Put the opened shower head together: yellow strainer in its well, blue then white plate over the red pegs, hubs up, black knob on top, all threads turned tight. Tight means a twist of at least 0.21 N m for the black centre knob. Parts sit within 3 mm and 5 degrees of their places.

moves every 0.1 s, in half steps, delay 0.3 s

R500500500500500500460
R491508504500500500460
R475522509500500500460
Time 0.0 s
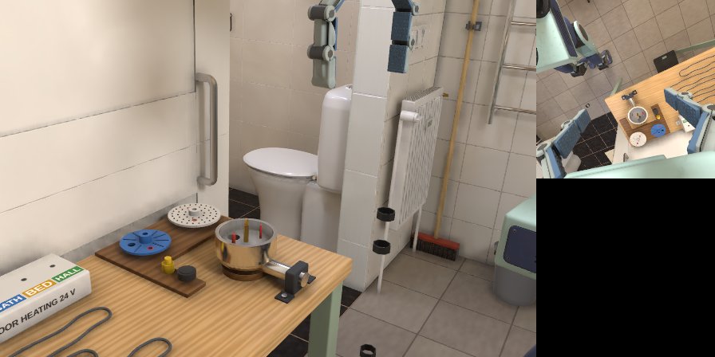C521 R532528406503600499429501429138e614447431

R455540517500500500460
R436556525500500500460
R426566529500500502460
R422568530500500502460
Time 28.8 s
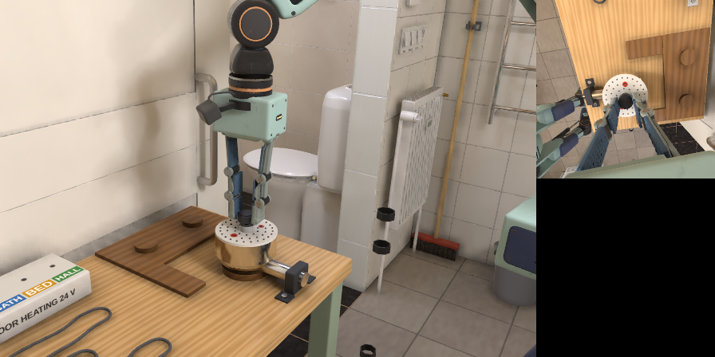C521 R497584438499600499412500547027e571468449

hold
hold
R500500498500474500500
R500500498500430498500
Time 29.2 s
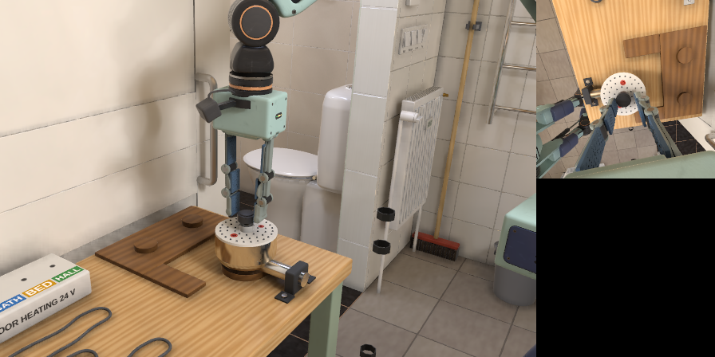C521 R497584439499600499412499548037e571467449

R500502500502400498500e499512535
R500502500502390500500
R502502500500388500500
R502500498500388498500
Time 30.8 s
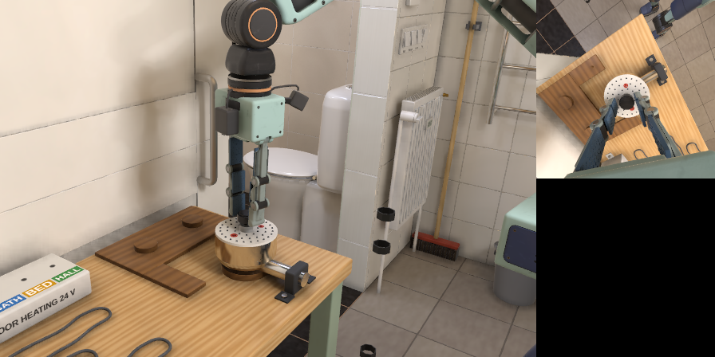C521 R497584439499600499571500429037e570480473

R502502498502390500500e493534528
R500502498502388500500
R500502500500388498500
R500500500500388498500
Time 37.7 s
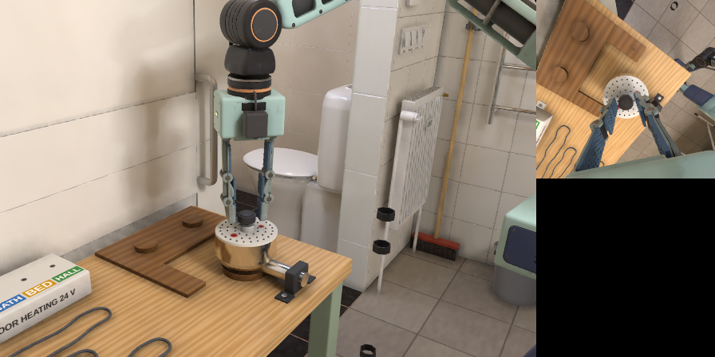C521 R497584439499600499594501535037e569491483

hold
hold
R500500498500500500463
hold
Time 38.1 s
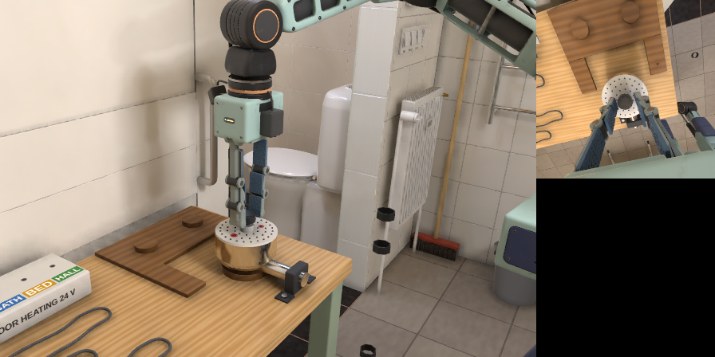C521 R497584439499600499556501583037e569496486

R500500500
hold
hold
hold
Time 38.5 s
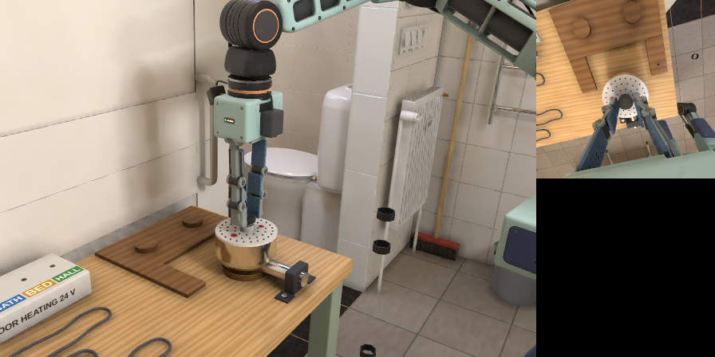C521 R497584439499600499556501583029e569496486

R500500502500526500500
R500500502500570500500
R500500502500602500500e503472483
R500498502500612500500
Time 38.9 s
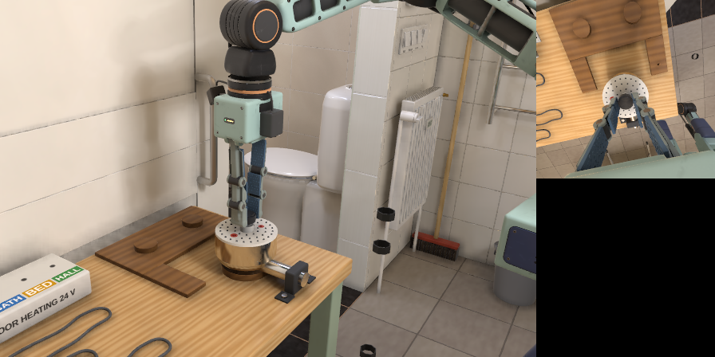C521 R497584439499600499556501583028e569496486

R500498502500612500500e506468478
R501498504502614500500
R501498504502612500500e505468473
R501496504502612500500
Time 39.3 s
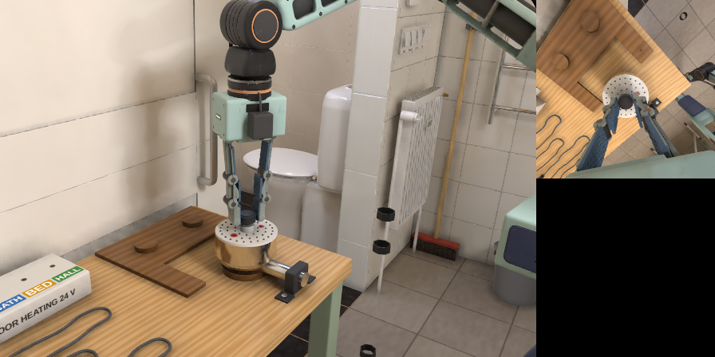C521 R497584439499600499595501532028e569490482

R501496504502612500500
R501496504502612500500e504470469
R499496506500612500500
R499494506500614500500
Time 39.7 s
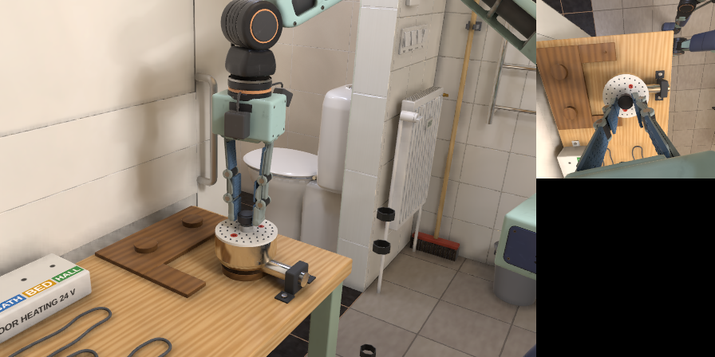C521 R497584439499600499587500451028e570484477

R499494506502614500500
R499494506502612500500e503476467
R499494506502612502500
R499492506502612502500
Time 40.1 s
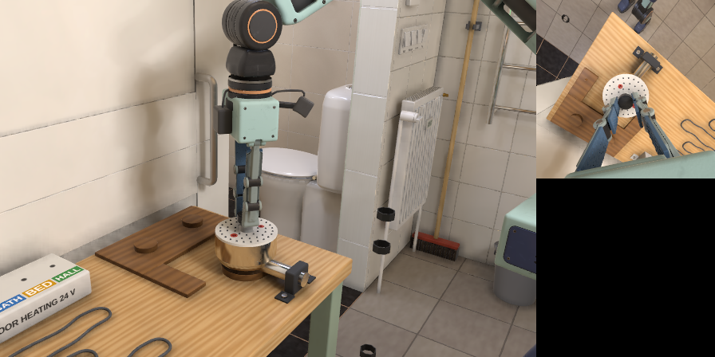C521 R497584438499600499522499402028e571478470

R499492506500614502500
R499492506500614502500e503480467
R499492506502610502500
R497490507500612502500
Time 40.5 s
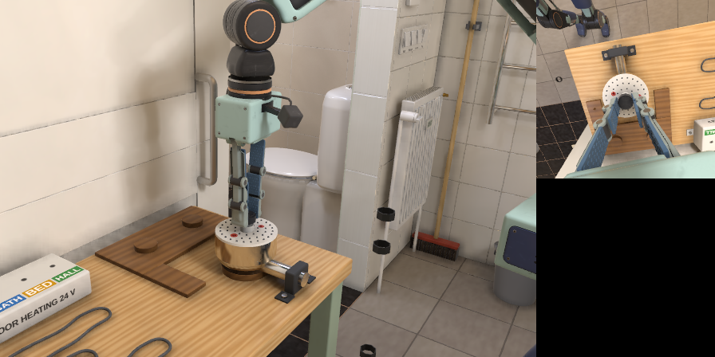C521 R497585438499600499443499418028e571473462

R498490509500614502500
R498490509502614502500
R498490509502586502500e503490475
R498490509502542502500
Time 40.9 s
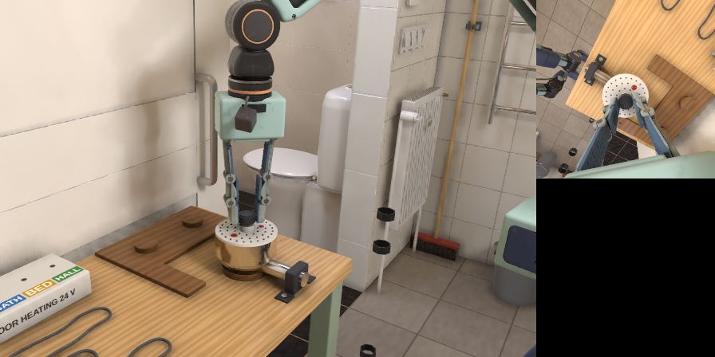C521 R497585438499600499401499488028e571470455

hold
hold
R498490509502500502510
R498490509502500502509
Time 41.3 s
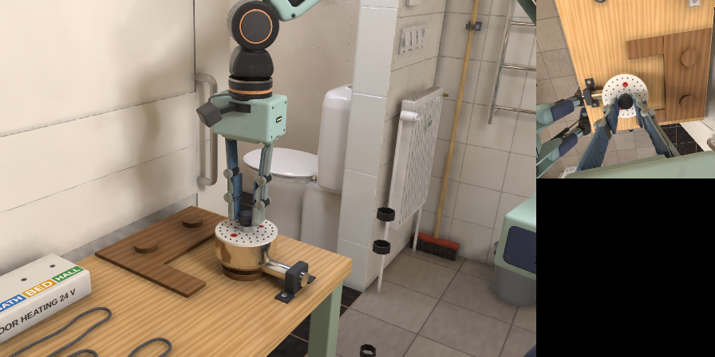C521 R497585438499600499412500547028e571468450

hold
hold
hold
R498496502500498500500
R500500498500490500500
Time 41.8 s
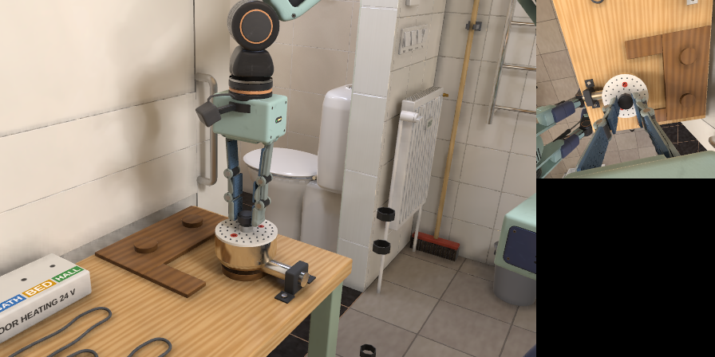C521 R497585438499600499412500548030e571468449

R500500498502454500500
R500500498502414500500
R500502500500396498500
R500502500500392498500e500514539
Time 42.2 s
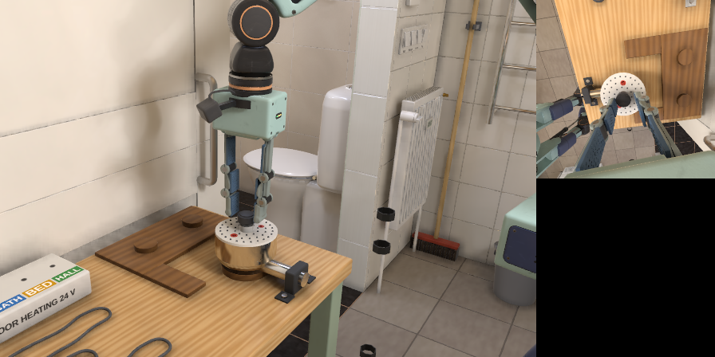C521 R497584439499600499409499542037e571468450

R500502500500392500500
R502500500502390500500
R502500498502392500500e499518535
R500500498500390498500
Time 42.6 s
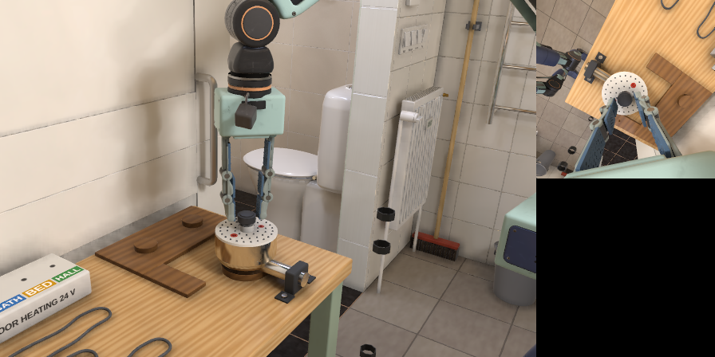C521 R497584439499600499406499466037e571470456

R500502500500392498500
R500502500500390500500
R502502498500392500500e499522535
R500502500500392500500
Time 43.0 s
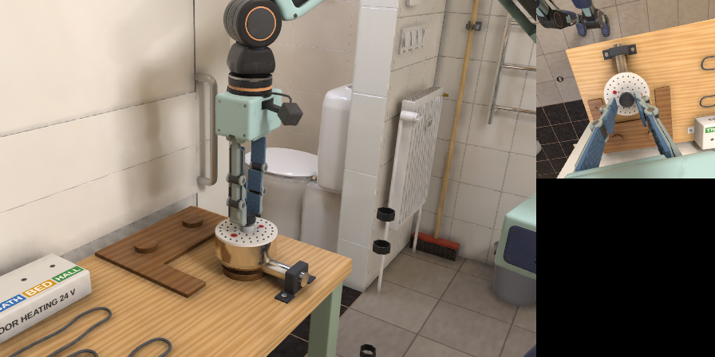C521 R497584439499600500460499408037e571473463

R500502500500392500500
R500500498502392498500e497530533
R502500498502392498500
R500502500500392500500
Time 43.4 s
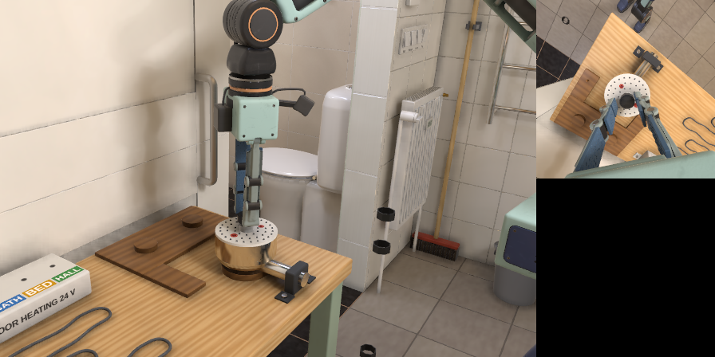C521 R497584439499600499539500408037e571478470

R500502500500392500500
R500502500500392500500e496532529
R500502498500390500500
R502500500500390500500e495534526
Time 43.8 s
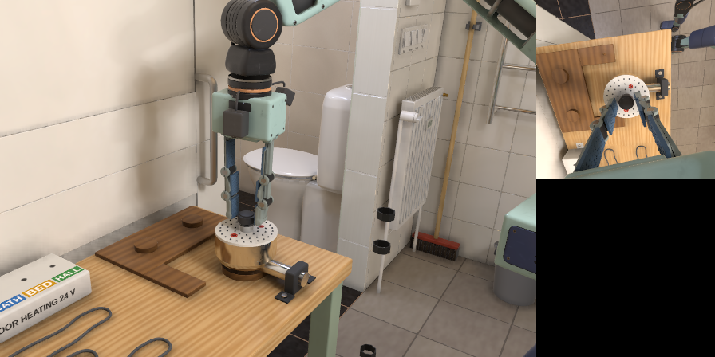C521 R497584439499600500594501465037e570484477

R502500498500392500500
R500502498500392500500
R500502500500392500500e494534520
R500500500500400500500
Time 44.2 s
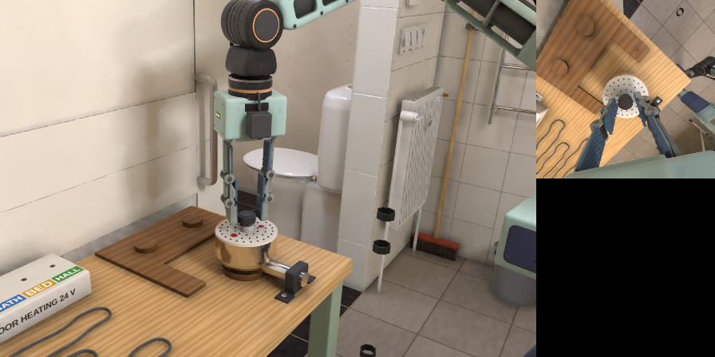C521 R497584439499600499590501544037e570491483

R500500500500436500500
R500500500502478500500
hold
R500500500500500500463
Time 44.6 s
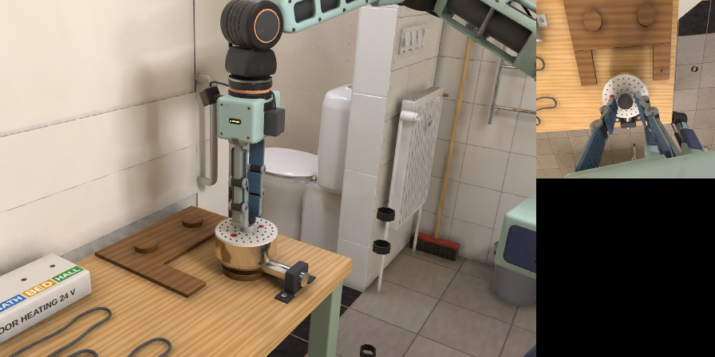C521 R497584439499600499535501594037e569498487

hold
hold
hold
hold
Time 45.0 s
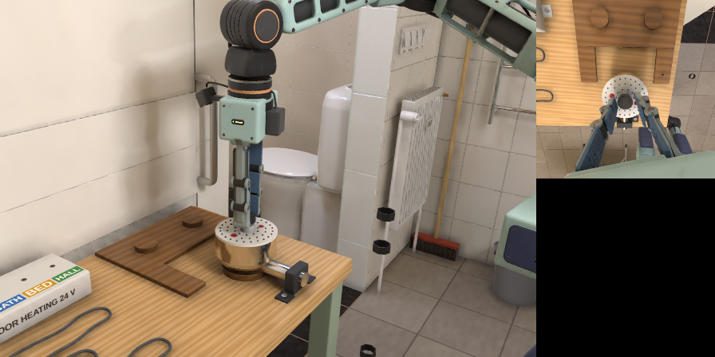C521 R497584439499600500531501595034e568498487

hold
R500500500500508500500
R500500500500544500500e501492496
R500500502500584500500
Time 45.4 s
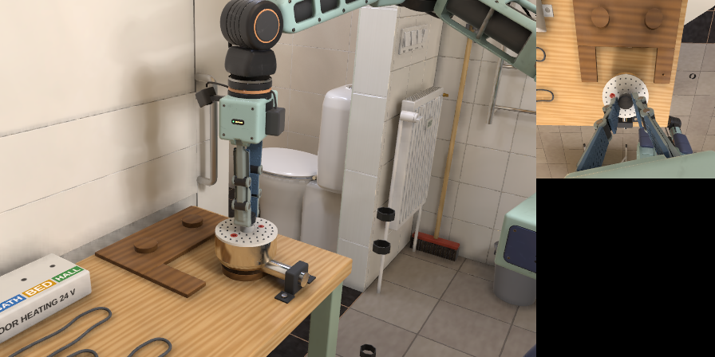C521 R497584439499600500531501595027e569498487

R500500502500604500500
R500500502500606500500e504472481
R500498502500606500500
R500498502500608500500
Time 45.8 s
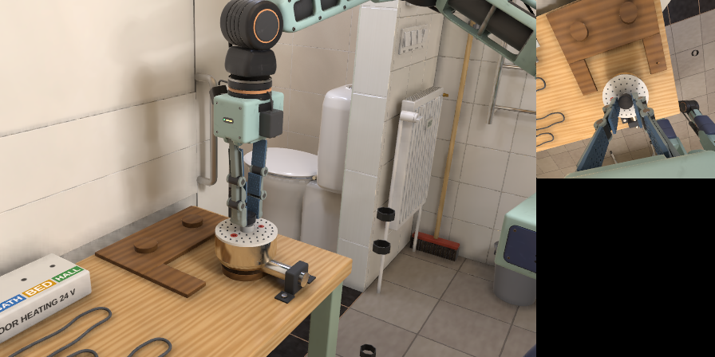C521 R497584439499600499567501574027e569496486

R501498504500606500500e504470479
R501498504500608500500
R501498504500608500500
R501496504500608502500e505470474
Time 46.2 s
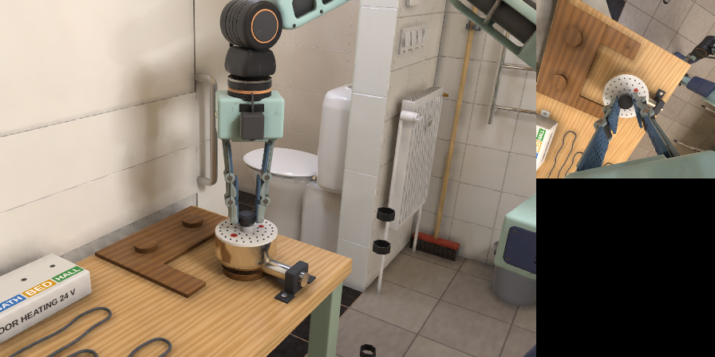C521 R497584439499600499600501504027e570489481

R501496504500606502500
R499496504500606500500
R499496506502608500500
R499494506502606500500e504474469
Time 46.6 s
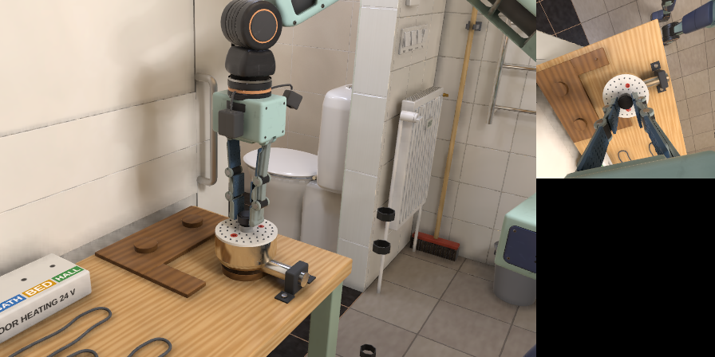C521 R497584439499600499572500431027e570483476

R499494506502606500500
R499494506500606500500
R499494506500608500500
R499494506500608502500e503480467
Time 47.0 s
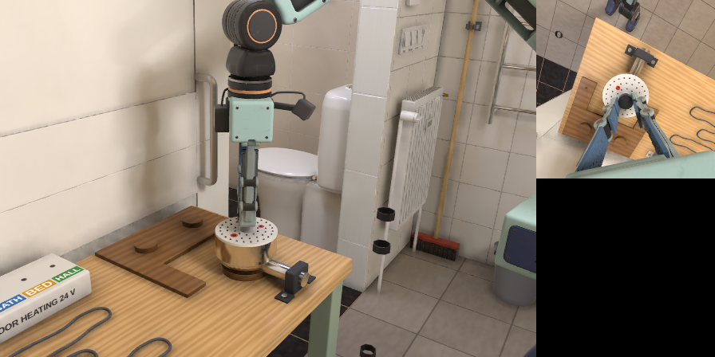C521 R497584438499600499501499400027e571477469

R499492506500608502500
R499492506500606502500
R499492506502606502500
R498492509500606502500e502486469
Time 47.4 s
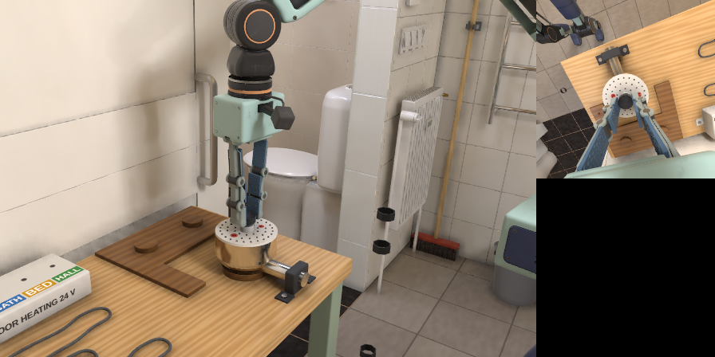C521 R497585438499600499429499429027e571473462

R498490509500606502500e503488473
R498490509500604502500e502488471
R498490509502584502500
R497490507502560500500
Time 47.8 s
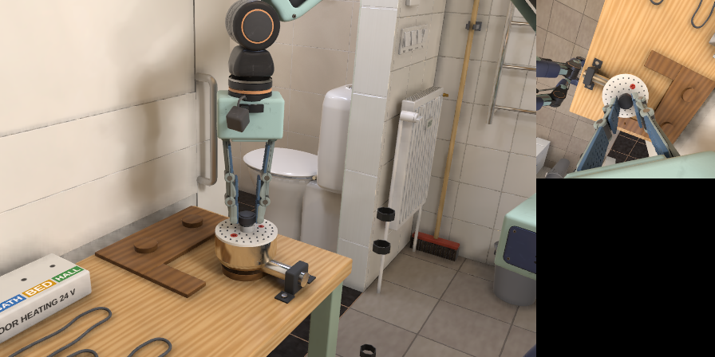C521 R497585438499600499400499501027e571470455

R497490507502534500500
hold
hold
R497490507500504502514
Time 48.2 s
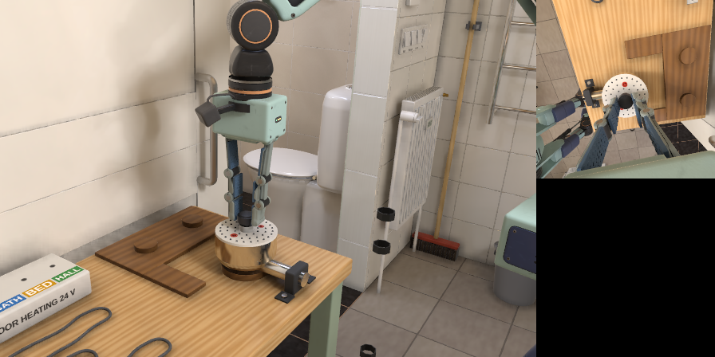C521 R497585438500600499414500550027e571468450

hold
hold
hold
R500498498500500500519
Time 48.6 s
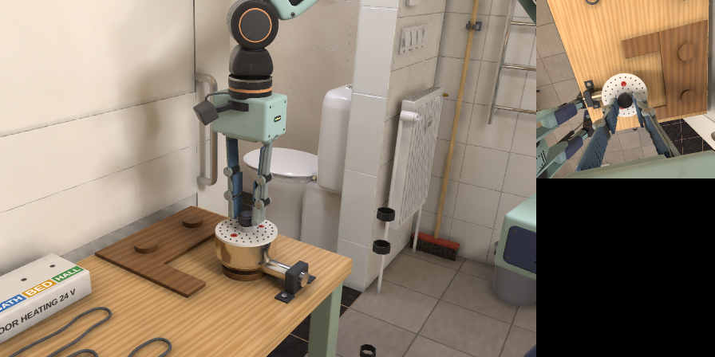C521 R497584439499600499415500553034e571468449

R500476500
R504452497
R520428486
R537416472
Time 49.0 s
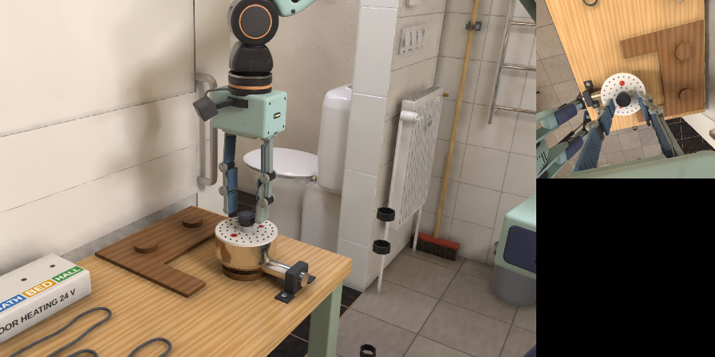C521 R497583439499600499415500553053e571468449

R555426460
R561442457
R550462465
R534476477
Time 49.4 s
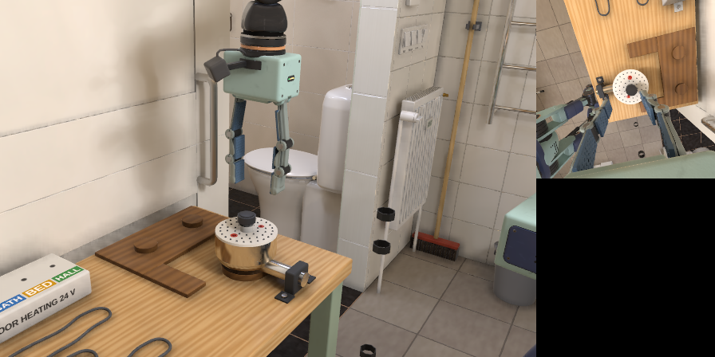C521 R503568435498600500415499553060e580461446

R516490491
hold
hold
hold
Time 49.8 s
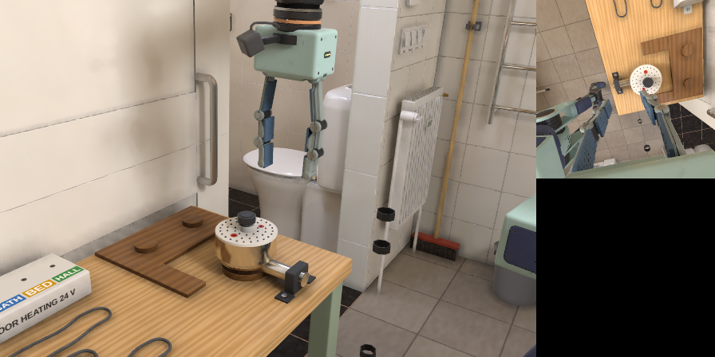C521 R512560429499600500415499553060e591454440

hold
hold
hold
hold
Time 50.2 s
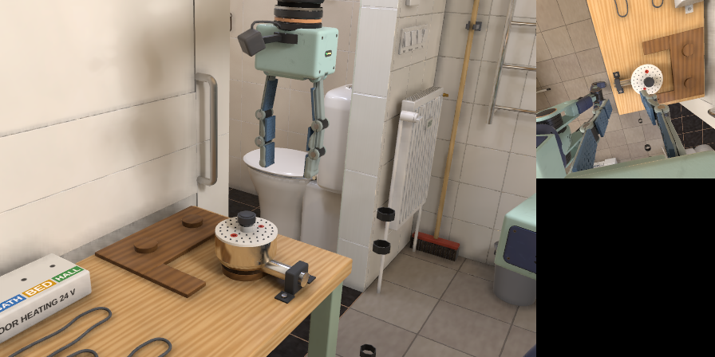C521 R513560429499600500415499553060e592454440

hold
hold
hold
hold
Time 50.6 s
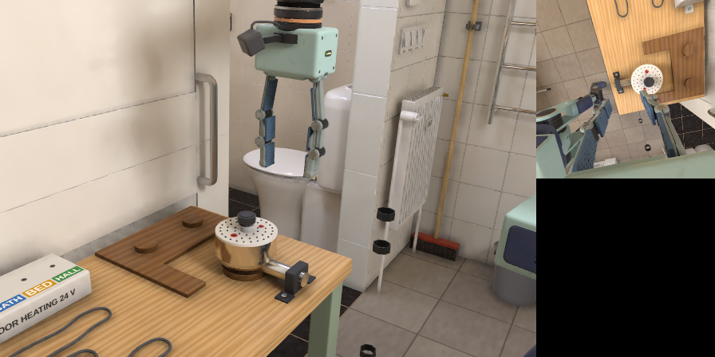C521 R513560429499600500415499553060e592454440

hold
hold
hold
hold
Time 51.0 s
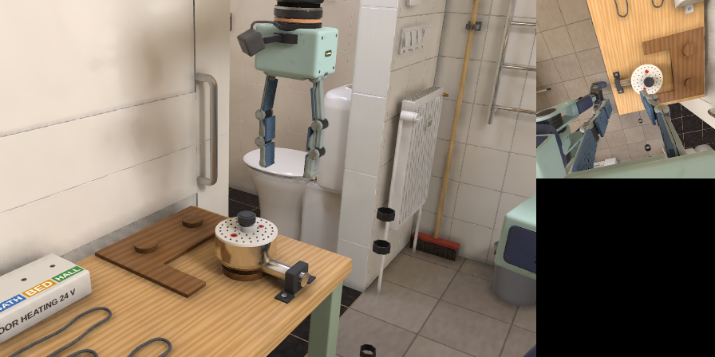C521 R513560429499600500415499553060e592454440

done
